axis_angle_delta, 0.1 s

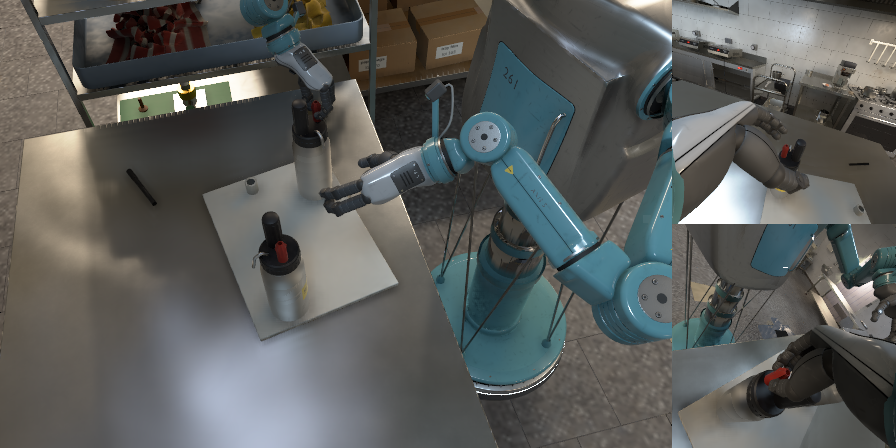R 410 -253 1074, 2 2 -100, -33 94 1, 10, tips 15 31 124, 23 57 125, 6 56 125. L 494 34 1202, 29 -73 -62, -93 -36 0, 70, tips 15 -4 124, 21 -89 125, 4 -89 125. Base. Camera 758 554 1888, -25 -53 -81, -89 46 -3

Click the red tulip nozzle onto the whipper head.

right position: 0.0 -0.1 -0.5; rotation: -0.54 0.84 0.04 0.2; gripper: 0.0; thumb: 0.2 2.3 -0.9; index: -0.2 -1.0 -0.4; middle: -0.1 -1.1 -0.6
left position: 0.0 0.0 0.0; gripper: 7.0; thumb: 0.0 0.0 0.0; index: 0.0 0.0 0.0; middle: 0.0 0.0 0.0
base: 0.0 0.0 0.0
